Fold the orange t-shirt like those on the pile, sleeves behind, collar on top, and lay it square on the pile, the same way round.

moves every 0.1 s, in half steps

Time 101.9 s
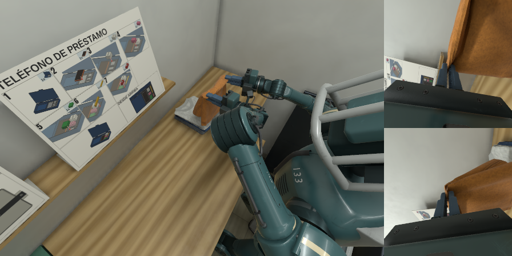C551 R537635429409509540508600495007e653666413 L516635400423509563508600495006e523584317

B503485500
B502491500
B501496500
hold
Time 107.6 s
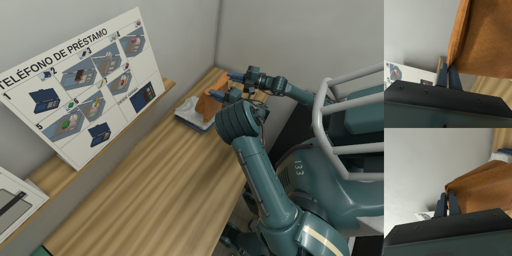C551 R539635433409509540508600495007e655666417 L518635404423509563507600495006e525584321

R484502512 L482502511e472526502
R475502516501500501500 L474504517501498501500e469532502
R469502520 L467502522e470534503
R466502523 L466502523501498501500e479524503
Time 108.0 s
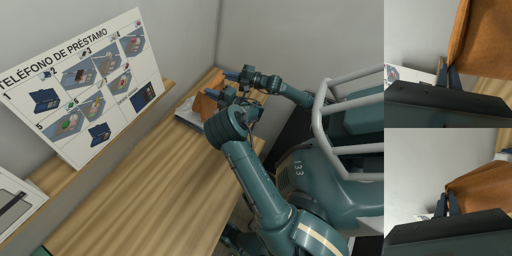C551 R534636436409508541507600496007e649668418 L513636408422508563507600496006e519591321

R463502523 L464502522
R465502525501500501500 L466504523500498503500
R466502523 L465504525e486524504
R466504523500500503500 L465504525e479532503
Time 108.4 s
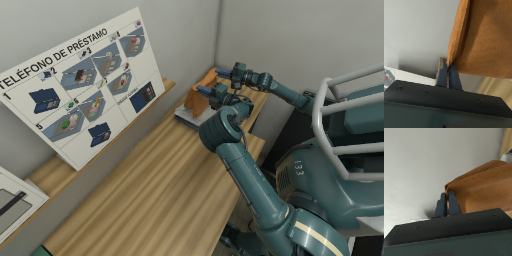C551 R526636441409508541507600496007e641669419 L505636413421507561506600496006e516595322

R463502523 L463502523501498501500e485526502
R465502525501500501500 L466502523501498501500
R466502523 L466502523501498501500
R466502523501500501500 L466502523501498501500
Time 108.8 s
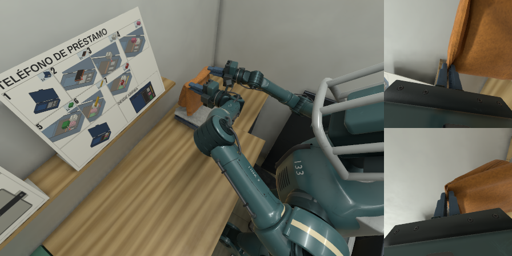C551 R518637447409506541505600497007e633670420 L497637418420506560505600497006e514600323

R463504523 L463502523e492524506
R465504525501500501500 L465504525500498503500e489532503
R466502523 L464504522e493530507
R466502523500500503500 L466504523501498501500
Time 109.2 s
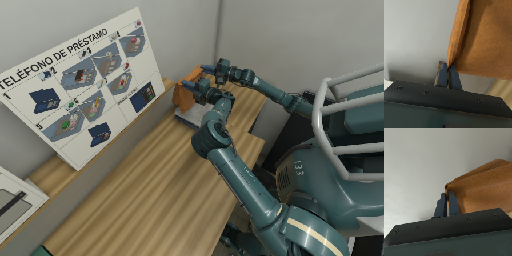C551 R509638452409505541505600497007e626669420 L489638423419505559504600497006e512606324

R466502523 L466502523
R465504525501500501500 L466502523e499528510
R469502520 L469502520501498501500e499534510
R474502517 L474502517e500528506
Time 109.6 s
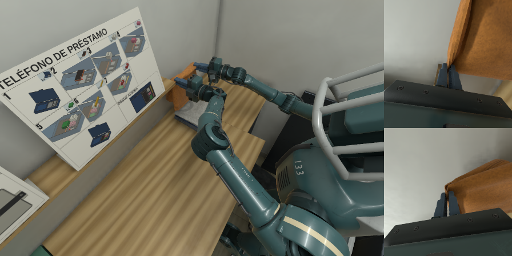C551 R502639457409504540503600498007e618667420 L481639428418504558503600498006e512612326

R482500514 L482502514e503516505
R489500506 L488500508
R495500503
hold
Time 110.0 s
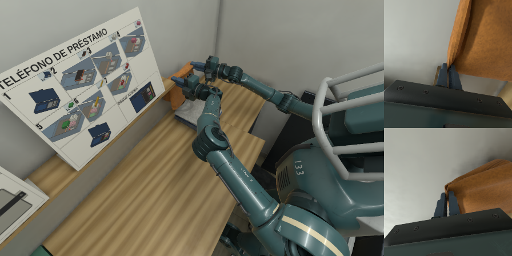C551 R499639459409504540503600498007e616666420 L478639430418504557503600498006e513615327

hold
hold
hold
hold
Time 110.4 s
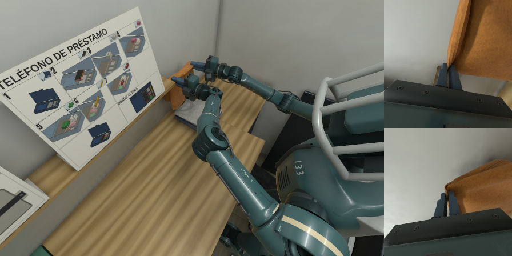C551 R499639459409504540503600498007e616666420 L478639430418504558503600498006e513615327

L499500501
hold
hold
hold
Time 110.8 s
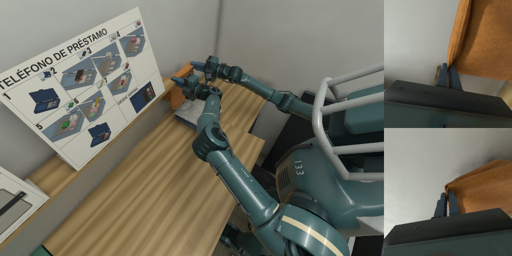C551 R499639459409504541503600498007e616666420 L478639430418504557503600498006e513615327

hold
hold
hold
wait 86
R499502501 L500500500499498501500
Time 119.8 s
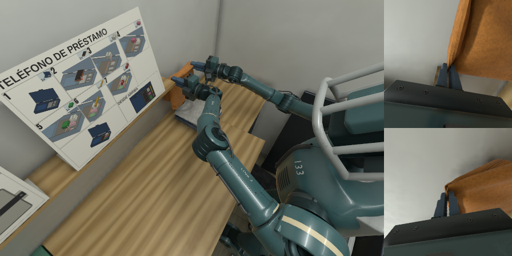C551 R499639459409504541503600498007e616666420 L478639430418504558503600498006e513615327

R497504503 L499502501
R495508503501498501500 L499508501500498500500
R492510506501496501500 L499512501
R492512506500496500500 L499514501500496500500
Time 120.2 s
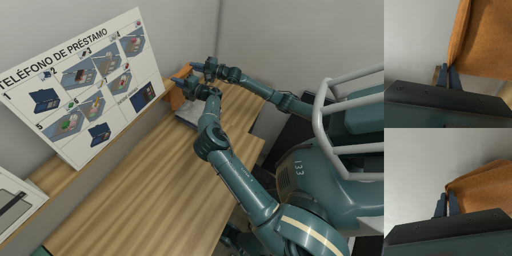C551 R498641460408503539503600498007e615666420 L478640431417504556503600498006e514616328

R496514504500496500500 L499514501
R497516503500496500500 L499516501500496500500
R497516500500496500500 L500516500500496500500
R501516499 L501514499e499518501
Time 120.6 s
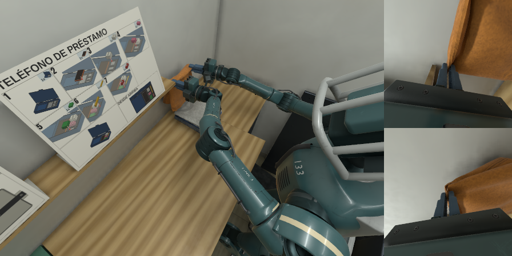C551 R497644461407504536503600498007e616665421 L477644431416504554503600498006e516619330

R507516495499500499500 L504516496e493518496
R512514489 L511516491499500499500e493506496
R520514486497500497500 L520514486498500496500e490500493
R526514483497502497500 L523514483498502496500
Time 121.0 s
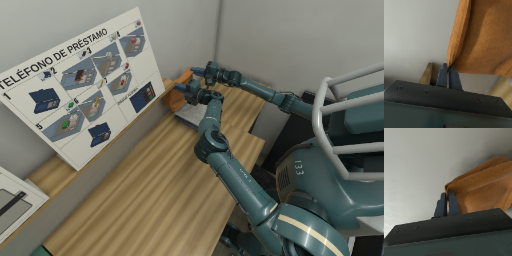C551 R500647459407505536504600497007e619667420 L480647429416506554505600497006e514621329

R526518480498502496500 L522518482
R522518482 L519518485499502499500
R522518485499502499500 L520518486497502497500
R520518486497502497500 L518520486497500497500
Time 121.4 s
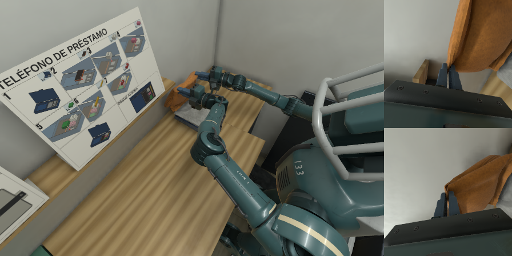C551 R505651455408508538507600496007e625671418 L485651426417508555507600495006e511621327

R519520485497502497500 L518520486498500496500
R520520486497502497500 L520520486498502496500
R522522485498502496500 L520520486497502497500
R522522485 L518522486497502497500
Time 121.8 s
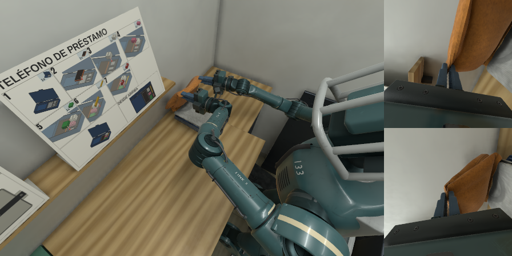C551 R510656451408511539509599494007e629675416 L489656422418511556509599493006e510622326

R520522486499502499500 L518522486e499502499
R518520486497502497500 L516520488499502499500
R516518488e513514485 L515518489499502499500
R511512494e506516484 L509512492500500497500
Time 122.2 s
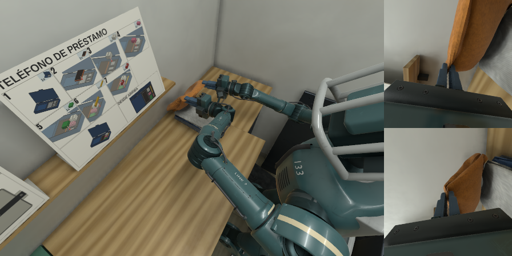C551 R514660448409513540511599492007e633678413 L493660420419513557510599492006e509623326

R507508495499502499500e501514487 L507508495
Re498508493 L504504498
R500500500500500500500
hold
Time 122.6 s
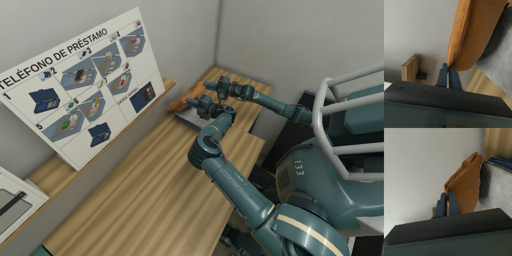C551 R515661448409514540511599492007e633680412 L494661419419514557511599492006e509623326

hold
hold
R503502497 L501504499
R507508495 L505508497499500499500
R512514492499500499500 L512514492497500497500
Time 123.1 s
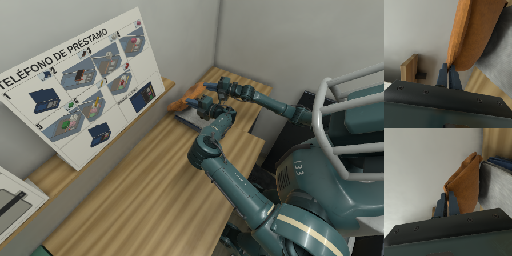C551 R515662447409514540511599492007e634680411 L494662419419514557512599492006e509624326

R516518488498500496500 L518518486497500497500
R520524486497500495500 L520524483497500497500
R522528485496500496500e520516480 L522528485497500495500
R523528483496500496500e517524472 L522528485497500495500
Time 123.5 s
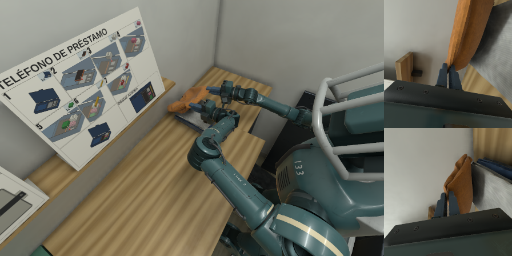C551 R520667444410518540515598489007e639682409 L499667416419518556515598489006e509625325

R523526483497500495500e517518478 L522526485496500496500
R522526485497500495500e522508485 L522526485496500496500
R520524486497500497500e523504489 L522526485497500495500
R519524488497500497500 L520524486
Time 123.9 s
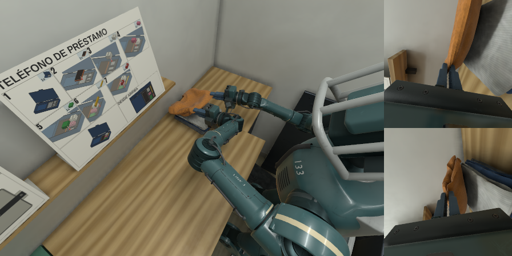C551 R525673441410522539518598487007e643685405 L504673412420523556518597487006e509628326

R518524486497500495500 L519524485497500497500
R518524486497500495500 L519522488496500496500
R519522488497500495500e517510481 L518522486497500495500
R519522488496500496500e511516475 L519522488497500495500
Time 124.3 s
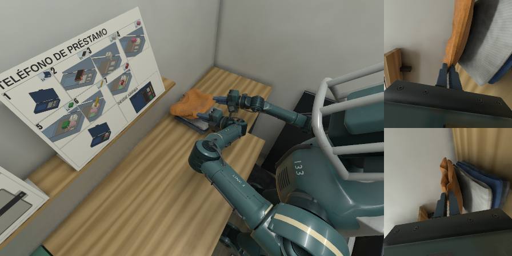C551 R529678438411526538522596485007e648686402 L508678409421526555521597485006e510630326

R516522488496500496500e512512478 L516522488497500495500
R515518489498500496500e513504488 L515520489496500496500
R512514492498500496500 L511516491497500497500
R508512494 L508510494
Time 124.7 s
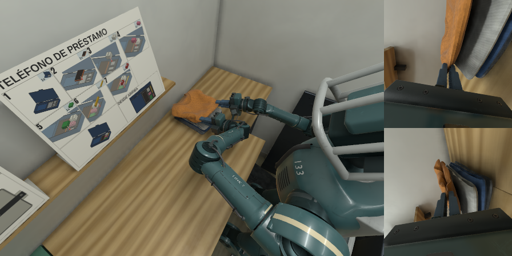C551 R532682436412529538525595483007e651687399 L512682407422530555524595482006e510632326

R504508496499500499500 L505506497499498499500
hold
L500500500
hold
hold
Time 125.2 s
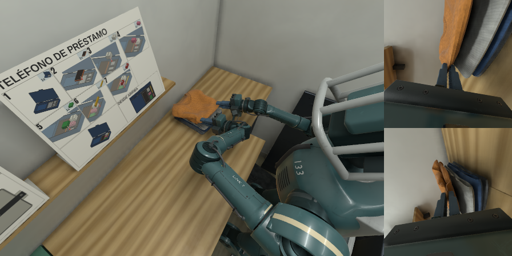C551 R533683435412530538525595482007e651688398 L512683407422531554525595482006e510633326

hold
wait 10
R504502498499500499500 L501504499
R505506497 L505508497500502497500e500496500
R508512494497500497500 L510512495497502495500
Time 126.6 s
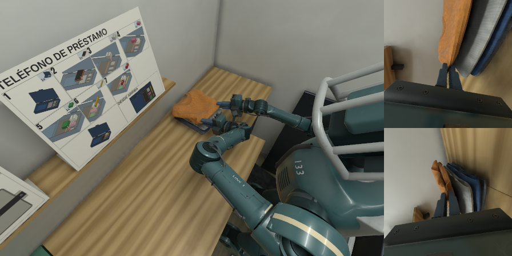C551 R534684434413531537526595481007e652687398 L513684406423532554526595481006e510633326

R511518491497500495500 L512516492496500496500
R512522489497500495500 L514522491496500496500
R511520491496500496500 L514520491497500495500
R508514494496500496500 L509514492497500495500
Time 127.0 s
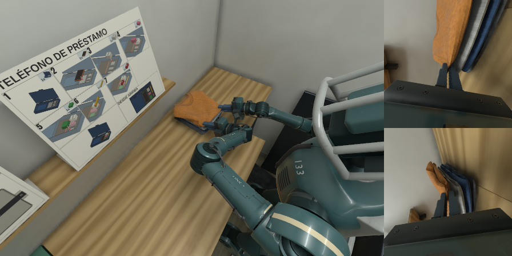C551 R536688432414535536529593479007e654687397 L516688404424536553529593479006e511634326

R507510495 L505510497
hold
L501506499499500499500
hold
hold
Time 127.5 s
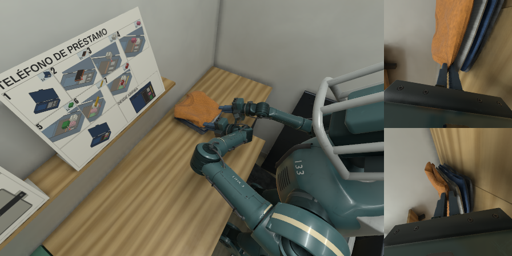C551 R537689432414536536530593478007e655687396 L516689404424537553530593478006e511635326

R500500500500500500513 L501502499499500499514
hold
hold
hold
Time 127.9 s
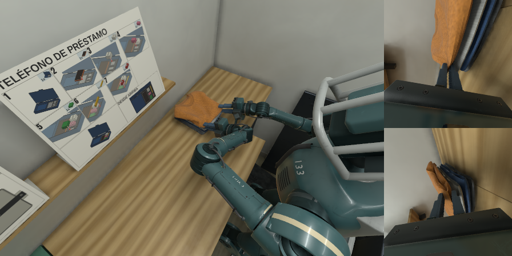C551 R537688432414535536529593479019e655687397 L516689404424538553530593478006e511635326

hold
hold
hold
hold
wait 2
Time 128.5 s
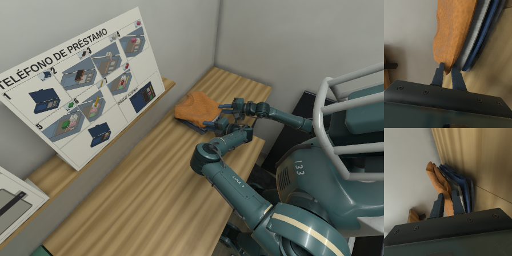C551 R537689432414535536529593479019e655687396 L516688404424537553530593479019e511635326

R501504499 L504508498
R504504496 L507508495
R511504491 L512508492
R513504488 L518506489
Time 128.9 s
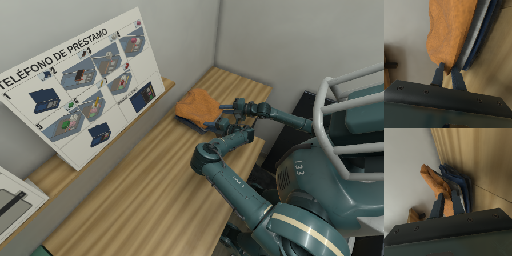C551 R539689431414536536530593479019e656687396 L518688403424537553530593479019e511635326

R518502486 L519504488
R518498486 L522500487
R516496488 L519498488
R516494488e511506485 L518498486
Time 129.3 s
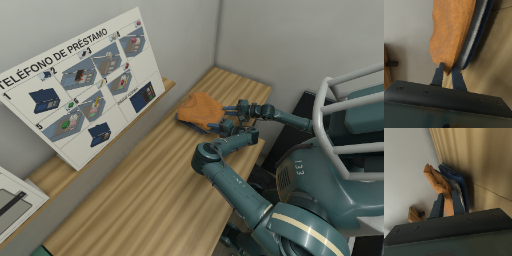C551 R542688428414536536530593478020e660686394 L522688400424537553530593478020e511635327

R516492491498500496500e508508485 L515494486497500497500
R516490491497500495500e504502493 L513490488496500496500
R515484492497500495500 L512484489497500495500
R514480491496500496500 L512478489497500495500e494482497
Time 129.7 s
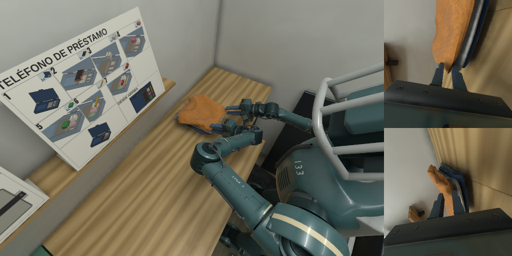C551 R546685426416540535534591476020e662687392 L525685397425541552534591476020e511634326

R512474492496500496500 L509474490496500496500e497474500
R512472495495500493500 L509472490496500496500e493478496
R511470497497500495500 L508470491497500495500
R508470497498500496500 L505472491497498495500
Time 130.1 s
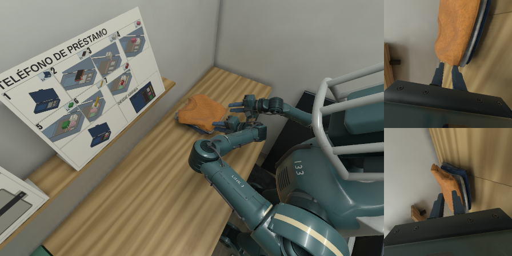C551 R549679425417544534537589473020e663684396 L527679395427546551537589473020e509629326

R505480497497500497500 L503478494
R503488500 L501488499499500499500
L500496500
R500498500
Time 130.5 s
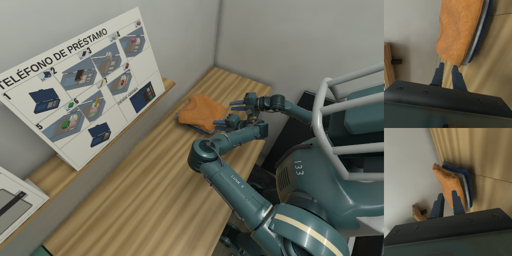C551 R549676424418546534538588473020e662682399 L527676395427547550538588472020e509628325

hold
hold
R499500507500498500503 L496500499500502500500
R499498513501496501506 L489498498501506501506
R498498523504492501500 L477496496503510503500
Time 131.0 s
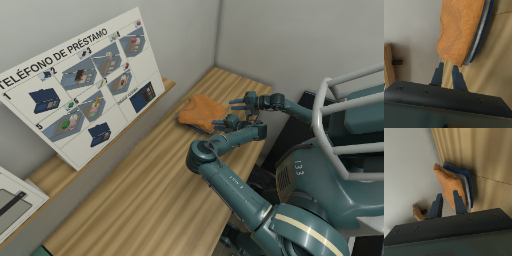C551 R549676427417545532538589474026e663681400 L525676394429546553537589472026e507627324

R496498531506488503506 L466496493503514503510
R494496540504486504500 L457496494504518504500
R493496544506484505506 L454496494506520505506
R491496546509482505500 L453496496506520505500
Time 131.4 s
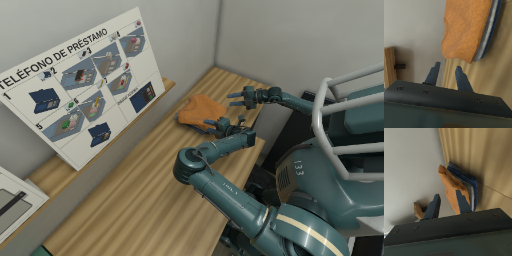C551 R547675436412541524537591483038e666673405 L516675393435541564529591471038e498624315

R491496543507484504506 L453496498506520503506
R488496540506484505500 L456498501506520503500e466482451
R484496536506482505506 L458498502506520505506
R481498534507484504500 L461498508506520505500
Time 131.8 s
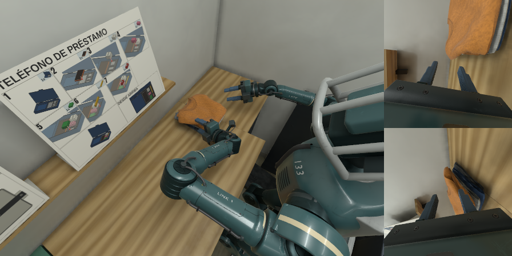C551 R544675445408537514536593492050e666663413 L506674393445536575522593471050e491621304

R478498531507484504507 L464498510504520504507
R473498527503486505500 L464498513504520504500
R470500524502488507506 L467498516506520503506
R469500523500488506500 L466500517504522501500
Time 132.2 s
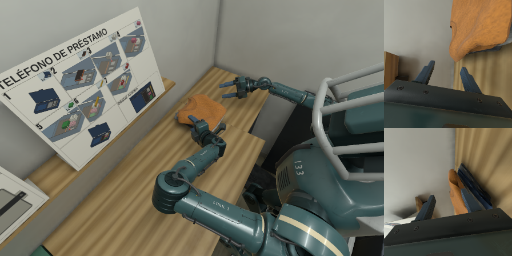C551 R538674451405532506532595498063e658666415 L499674396457532584515595472063e487621295

R470500521502490504507 L467502519504522501507
R469500523502490504500 L467502519506522503500e490504475
R469502523500490506507 L469502520507522501507e490512475
R469504523500490506500 L467502522506520500500
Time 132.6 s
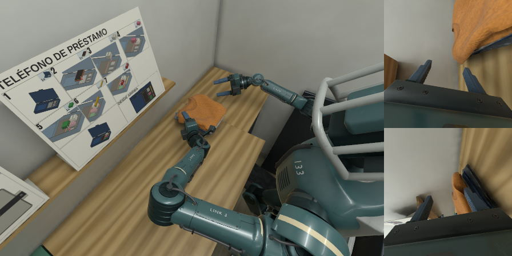C551 R531675456404528498528596500077e647671416 L491675401471528592509596474077e484622289

R467504522500490506506 L467504522504520501506
R466504523500490506500 L469504523506522503500
R466504523500490506506 L470506524504522501506
R468504517500490503500 L473506524504520501500
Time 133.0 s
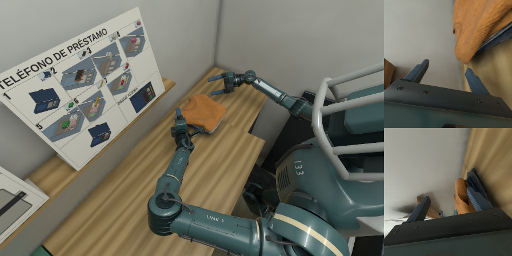C551 R523676460403524490524597502089e634673417 L484676406486524596504597476089e483630285

R474502514500492503500 L478506521504516501500
R482502511500496503500 L485506514503510500500
R489502506500498503500 L491502508501506501500
R495500503500498500500 L496500504
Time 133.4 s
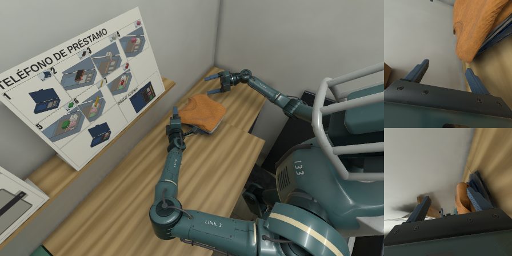C551 R520676462403522486522598503089e626673418 L481677409493523597501597477089e484639284

hold
hold
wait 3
R501502501
hold
